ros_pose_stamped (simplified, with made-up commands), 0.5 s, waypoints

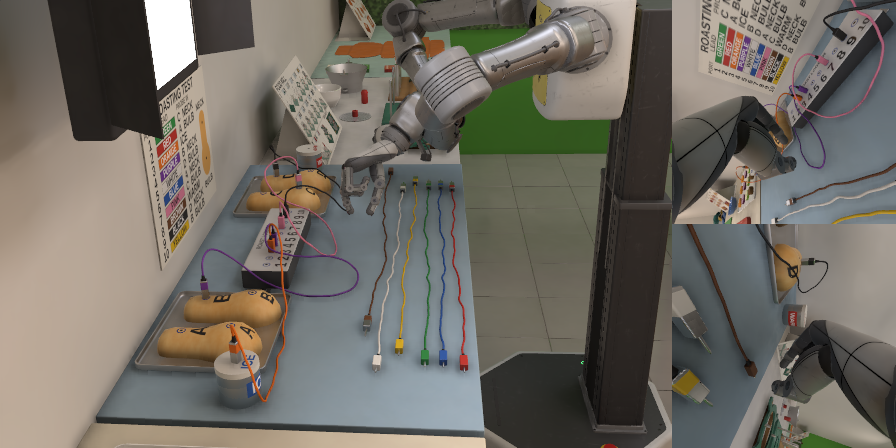R 490 -252 66, -1 -79 -61, 100 -1 0, 12, tips 15 31 134, 17 71 136, 7 47 80, -11 43 71. L 523 328 146, 4 50 -87, -99 -9 -10, 12, tips 15 -30 134, 16 -71 135, 7 -47 80, -11 -44 71. Base. Camera 372 1857 801, 12 -90 -41, -99 -11 -5
right_pose: {position: {x: 0.4903, y: -0.2519, z: 0.0664}, orientation: {x: 0.637, y: 0.634, z: -0.312, w: 0.309}}
right_gripper: {position: 0.0119}
right_thumb: {thumb_x: 0.0153, thumb_y: 0.0309, thumb_z: 0.1344}
right_index: {index_x: 0.0166, index_y: 0.0710, index_z: 0.1357}
right_middle: {middle_x: 0.0070, middle_y: 0.0469, middle_z: 0.0798}
right_ring: {ring_x: -0.0107, ring_y: 0.0435, ring_z: 0.0709}
left_pose: {position: {x: 0.5229, y: 0.3278, z: 0.1456}, orientation: {x: -0.723, y: 0.640, z: 0.155, w: 0.206}}
left_gripper: {position: 0.0122}
left_thumb: {thumb_x: 0.0152, thumb_y: -0.0305, thumb_z: 0.1343}
left_index: {index_x: 0.0163, index_y: -0.0709, index_z: 0.1355}
left_middle: {middle_x: 0.0071, middle_y: -0.0469, middle_z: 0.0797}
left_ring: {ring_x: -0.0107, ring_y: -0.0436, ring_z: 0.0710}
base: {forward: 0.0000, left: 0.0000, turn_left: 0.000}

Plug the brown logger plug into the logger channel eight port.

right_pose: {position: {x: 0.4910, y: -0.2488, z: 0.0568}, orientation: {x: 0.631, y: 0.628, z: -0.323, w: 0.321}}
right_gripper: {position: 0.0123}
right_thumb: {thumb_x: 0.0152, thumb_y: 0.0308, thumb_z: 0.1344}
right_index: {index_x: 0.0167, index_y: 0.0703, index_z: 0.1356}
right_middle: {middle_x: 0.0069, middle_y: 0.0469, middle_z: 0.0798}
right_ring: {ring_x: -0.0106, ring_y: 0.0431, ring_z: 0.0707}
left_pose: {position: {x: 0.5017, y: 0.5047, z: 0.1087}, orientation: {x: -0.642, y: 0.644, z: 0.288, w: 0.302}}
left_gripper: {position: 0.0120}
left_thumb: {thumb_x: 0.0153, thumb_y: -0.0306, thumb_z: 0.1337}
left_index: {index_x: 0.0163, index_y: -0.0714, index_z: 0.1353}
left_middle: {middle_x: 0.0067, middle_y: -0.0472, middle_z: 0.0798}
left_ring: {ring_x: -0.0107, ring_y: -0.0434, ring_z: 0.0704}
base: {forward: 0.0000, left: 0.0001, turn_left: 0.000}
